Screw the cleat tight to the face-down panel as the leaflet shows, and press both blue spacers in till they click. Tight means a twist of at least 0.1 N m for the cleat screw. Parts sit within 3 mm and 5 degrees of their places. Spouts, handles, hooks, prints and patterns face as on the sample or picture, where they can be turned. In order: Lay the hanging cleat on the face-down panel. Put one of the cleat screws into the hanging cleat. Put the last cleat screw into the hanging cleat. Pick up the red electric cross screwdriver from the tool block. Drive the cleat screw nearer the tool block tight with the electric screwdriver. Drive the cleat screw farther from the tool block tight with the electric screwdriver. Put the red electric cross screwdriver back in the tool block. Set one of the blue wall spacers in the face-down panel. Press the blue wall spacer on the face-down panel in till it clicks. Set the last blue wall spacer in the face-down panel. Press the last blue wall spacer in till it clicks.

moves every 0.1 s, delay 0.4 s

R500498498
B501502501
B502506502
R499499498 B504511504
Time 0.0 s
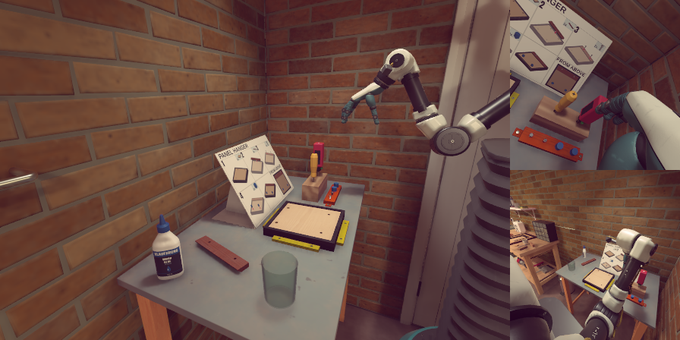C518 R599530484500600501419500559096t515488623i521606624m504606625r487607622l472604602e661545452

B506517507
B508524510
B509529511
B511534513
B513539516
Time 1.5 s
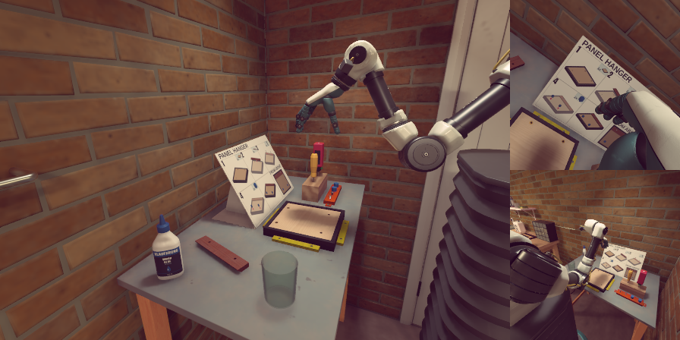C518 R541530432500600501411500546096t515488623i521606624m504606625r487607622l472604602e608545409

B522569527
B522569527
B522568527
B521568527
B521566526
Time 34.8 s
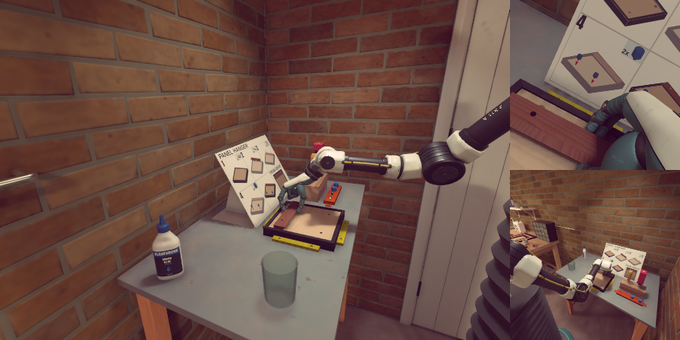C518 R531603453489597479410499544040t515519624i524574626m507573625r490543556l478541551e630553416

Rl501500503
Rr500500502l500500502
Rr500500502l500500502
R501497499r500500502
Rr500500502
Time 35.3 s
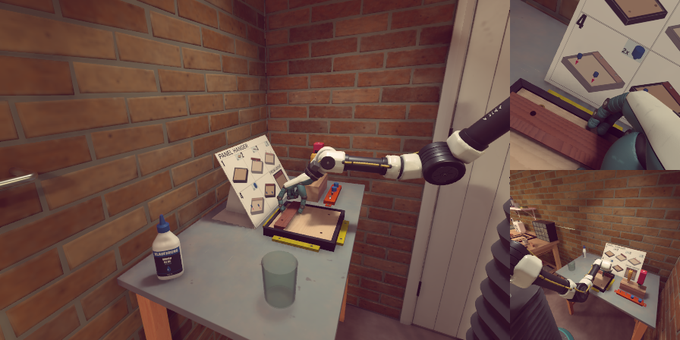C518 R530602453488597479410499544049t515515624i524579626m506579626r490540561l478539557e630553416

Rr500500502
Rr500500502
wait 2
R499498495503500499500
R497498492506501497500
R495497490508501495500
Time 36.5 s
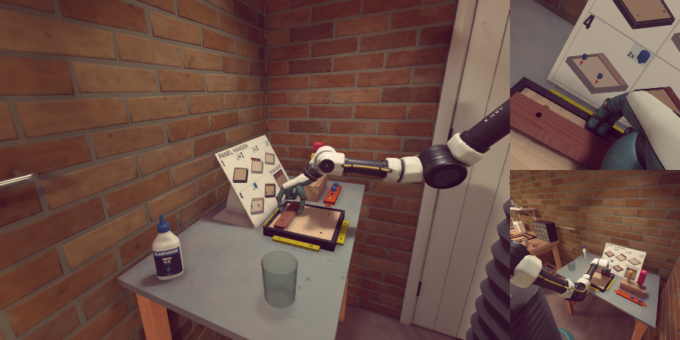C518 R529602450494599489411499545049t515515624i524579626m506579626r490540566l478539559e627554411

R490498500
R489498504
R490498504
R492498503500500500500
R498498500
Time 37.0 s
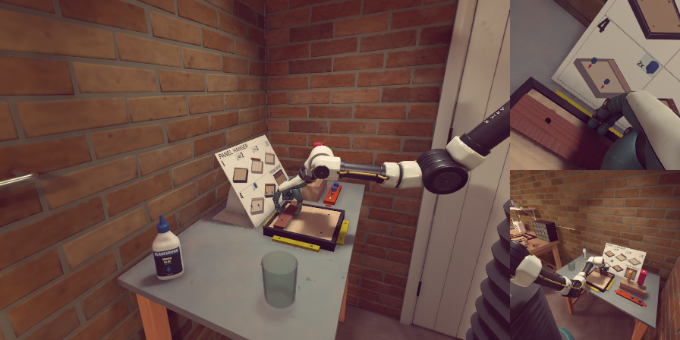C518 R526602449499600500411500545049t515515624i524579626m506579626r490540566l478539559e621554405

R503498498t500501500
hold
hold
hold
R501485499t500506500i500494500m500494500
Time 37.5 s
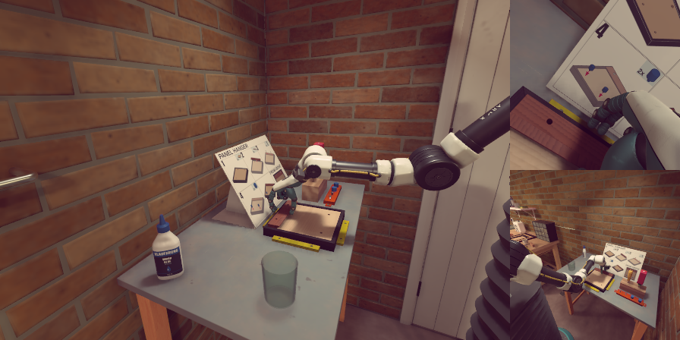C518 R523602450500600500411500545049t515515624i524579626m506579626r490540566l478539559e617552405

R503472499500501500500t500512500i500488500m500488500
R512463502500506500500t500511500i500488500m500488500
R522463504500512500500t500511500i500488500m500488500
R529469507500517500500t500503500i500494500m500494500
R532476508500519499500t500503500i500496500m500496500
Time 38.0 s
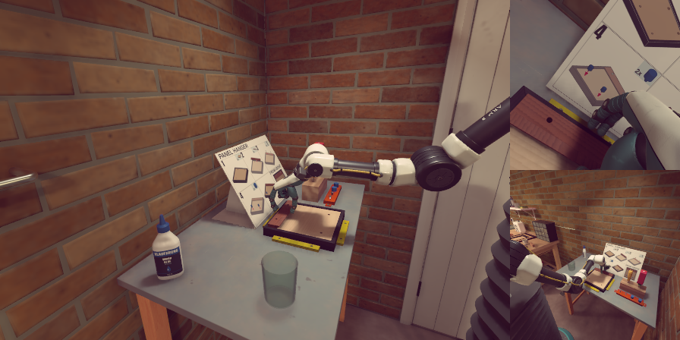C518 R523597450500600500411500546037t515521624i524573626m506573626r490540566l478539559e618552406

R533481508500519499500t500499500
R533482508500519500500t500505499i500496499m500496499r500500499l501500500
R533484509500519500500t500503500i500499500m500500499r500500501
R532486511500519499500t500506499i499497499m500498499r500500499
R530490512500519499500t500501500i500501500m500502500r500500501
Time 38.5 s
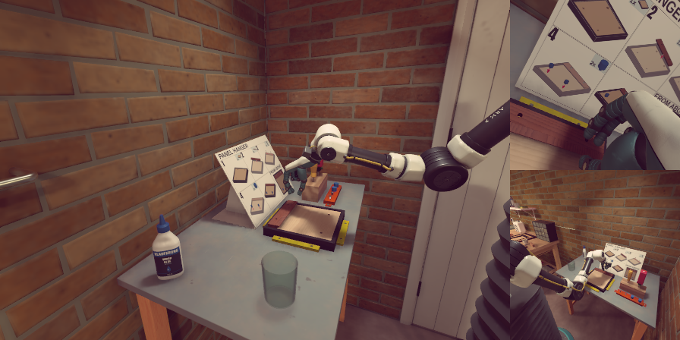C518 R537583454500600500426500568017t515529624i524562626m506562626r490540566l478539559e628555410

R529494514500520499500
R528498515500520500500t500498501
R527501517500519500500i500501500
R525505519500519500500
R525508521500519499500
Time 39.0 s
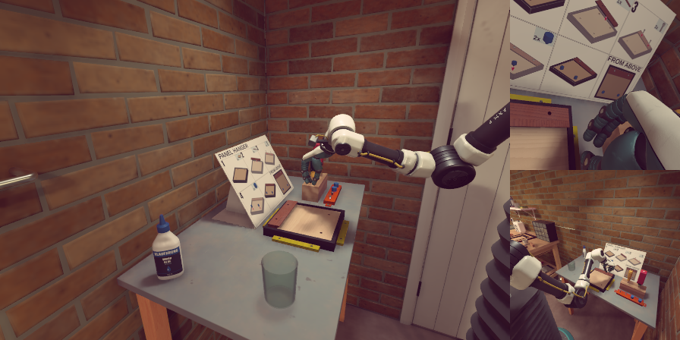C518 R552578461500600500453500588012t515534624i524560625m506561625r490540566l479540559e637555416

R524512523500519499500
R522514524500519500500
R522516524500519500500
R521517524500519500500
R521520523501518499500
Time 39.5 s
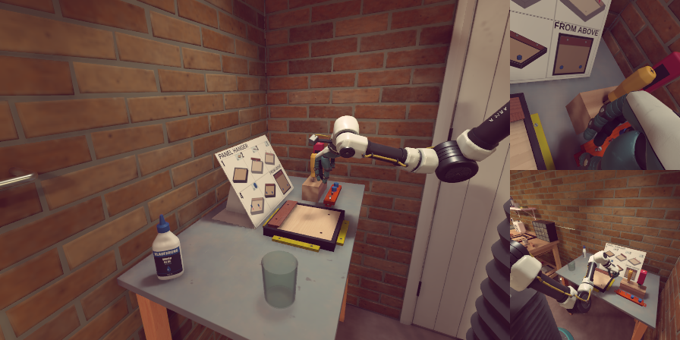C518 R564582471500600500485500599014t515532625i524561625m506562625r490540566l479540559e643553422

R518523521501516499500
R512525513500511500500
R506524505
R502515500
R501505499501500500500
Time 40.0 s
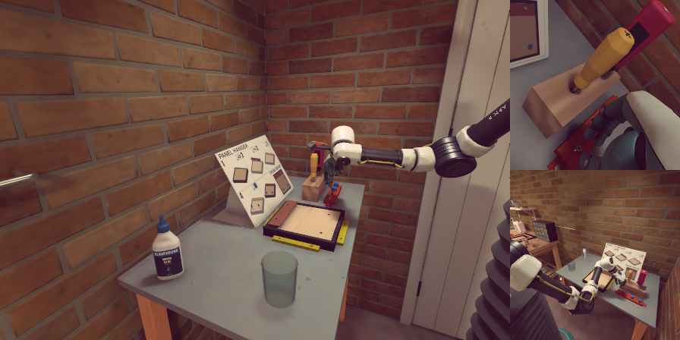C518 R574592484500600500517500599014t515532625i524561625m506562625r490540566l479540559e644551425

hold
hold
R500503499
R500509499
R500512499
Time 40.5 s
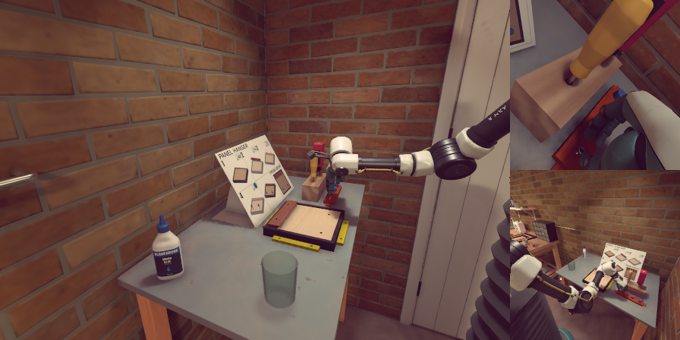C518 R576599486500600500521500598014t515532625i524561625m506562625r490540566l479540559e643552423

R501511499
hold
R500501499
hold
hold
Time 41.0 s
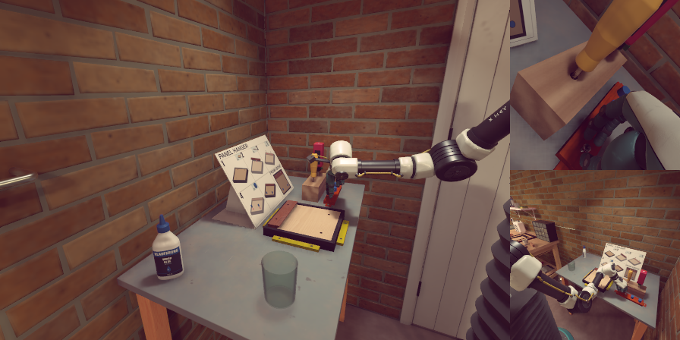C518 R576604486500600500521500598014t515532625i524561625m506562625r490540566l479540559e642553422

hold
Rt500506499i500496500m500496500
hold
Rt500506500i500495500m500496500
Ri500495500m500495500
Rt500498500i500495500
Rt500502499i500499500m500500499
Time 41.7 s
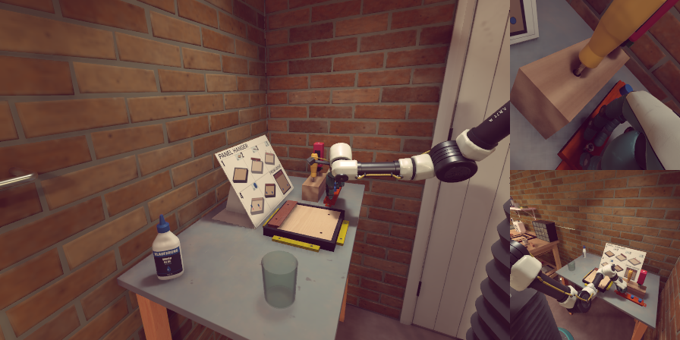C518 R576605486500600500521500598009t515535624i524559625m506560625r490540566l479540559e642553421

Rt501508497i499499499m500500499r500500498l500500499
Rr500500497l500500497
Ri499498499m500498499
Rt500504499i499497499r500500497l500500498
Rm500497499r500500497l500500498
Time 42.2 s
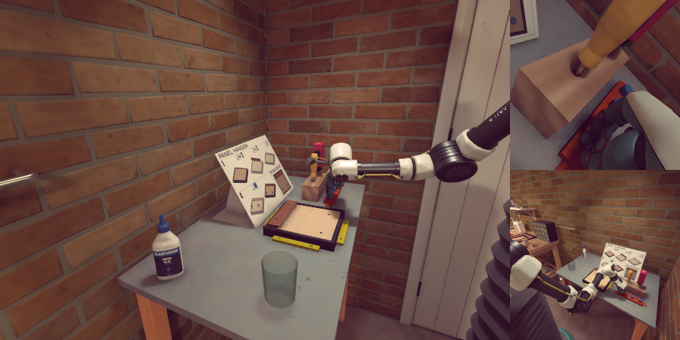C518 R576605486500600500521500598004t515536624i524555626m506556625r490540566l479540559e642553421

Rl500501498
hold
R501497499t500505499i500497499m500498499r500501498l500501499
R501488499
R500477499
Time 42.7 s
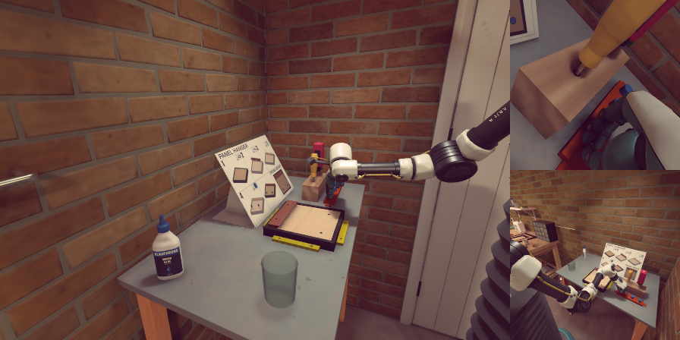C518 R576605486500600500521500598003t515538624i523556626m506556625r490540562l479540555e642553421

R495464496500499500500
R488459490500496500500
R474469479500490500500
R462485469500486499500
R454495462500483499500
